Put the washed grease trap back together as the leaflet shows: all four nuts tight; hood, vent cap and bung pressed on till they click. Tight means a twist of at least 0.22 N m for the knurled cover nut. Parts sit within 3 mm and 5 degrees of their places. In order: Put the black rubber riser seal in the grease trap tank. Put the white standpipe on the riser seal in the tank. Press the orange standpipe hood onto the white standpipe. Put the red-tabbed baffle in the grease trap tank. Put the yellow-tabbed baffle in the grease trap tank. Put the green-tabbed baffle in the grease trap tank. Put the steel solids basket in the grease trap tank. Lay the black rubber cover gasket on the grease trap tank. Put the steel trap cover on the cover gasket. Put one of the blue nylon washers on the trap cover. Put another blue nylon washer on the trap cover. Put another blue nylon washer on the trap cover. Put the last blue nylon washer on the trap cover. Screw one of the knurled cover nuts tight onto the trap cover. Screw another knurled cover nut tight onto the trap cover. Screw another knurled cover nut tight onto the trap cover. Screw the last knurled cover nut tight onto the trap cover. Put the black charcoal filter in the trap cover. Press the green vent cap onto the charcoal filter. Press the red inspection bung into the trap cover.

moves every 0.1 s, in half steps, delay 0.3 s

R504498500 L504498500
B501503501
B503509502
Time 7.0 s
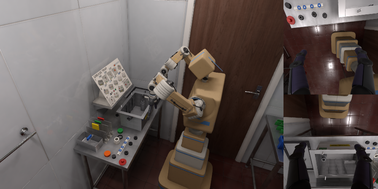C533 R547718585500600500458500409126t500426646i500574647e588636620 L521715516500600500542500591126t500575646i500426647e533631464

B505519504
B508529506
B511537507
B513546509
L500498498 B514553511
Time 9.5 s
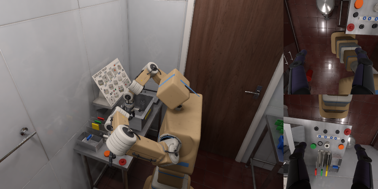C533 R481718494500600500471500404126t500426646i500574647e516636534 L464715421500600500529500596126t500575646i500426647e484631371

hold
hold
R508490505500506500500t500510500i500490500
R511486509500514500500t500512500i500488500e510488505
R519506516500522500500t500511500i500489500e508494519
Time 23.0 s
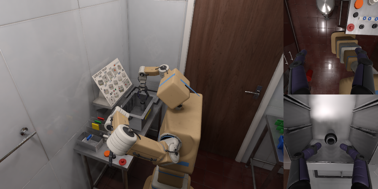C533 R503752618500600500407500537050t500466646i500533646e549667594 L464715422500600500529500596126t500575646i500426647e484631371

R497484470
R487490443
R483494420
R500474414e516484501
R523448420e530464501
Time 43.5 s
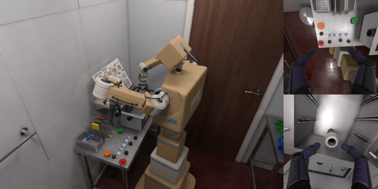C533 R504740616499600500401499511055t500464646i500535646e552645627 L454717492501600499536500593081t500552646i500455647e452622445

R506386503e513410485 L462598480502476502500t500503500i500502500e482586494
R505386507e514410479 L456594476502472502500t500495499i500514498e491586485
R505384507e516416475 L454594472502470502500t500498500i500501500e495584486
R505386509e515420469 L457592470502468502500i500499500
R505388509e513426465 L459592470502466502500t500498500
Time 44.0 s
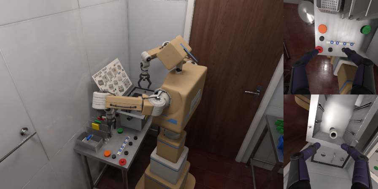C533 R506712616499600501401499511055t500464646i500535646e557624626 L445744488501600499518500598069t500546646i500461647e448642445

R505390511e510428457 L466590475502468504500t500498500
R505388511e509432451 L474588479502472504500
R505392511e503436444 L485568487500482502500
R505400509e497446442 L494548495500492502500
R505422507500500500500e492462451 L500524498
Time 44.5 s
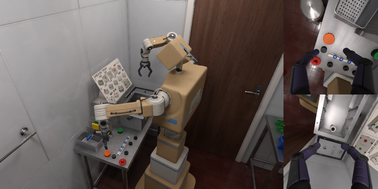C533 R507683618500600500401500511055t500464646i500535646e563604617 L435769481501600500490500599064t500541646i500461647e449660445

R504448504e489476463
R504474502e488488477
R504490500
hold
hold
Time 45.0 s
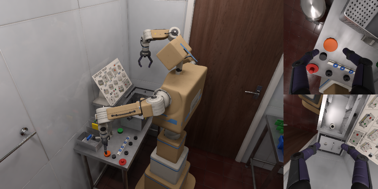C533 R507665620499600500401499511055t500464646i500535646e563593606 L434775480500600500486500599064t500541646i500460647e450664447

hold
hold
R506500501 L504496500
L504494500
R506500501 L504494500
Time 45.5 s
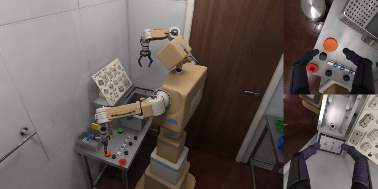C533 R507665620500600500401500511055t500464646i500535646e563593606 L434775481500600500486500599064t500541646i500460647e450664447

hold
hold
hold
L504516498
L504536498500498500500
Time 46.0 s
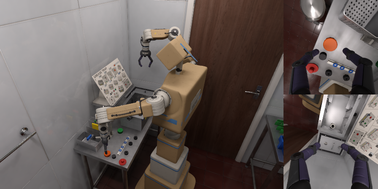C533 R508665620500600500401500511055t500464646i500535646e564593607 L434775481500600500486500599064t500541646i500460647e450664447

L504546498
L502542498
L502534498
L504524500
L504512500502500502500
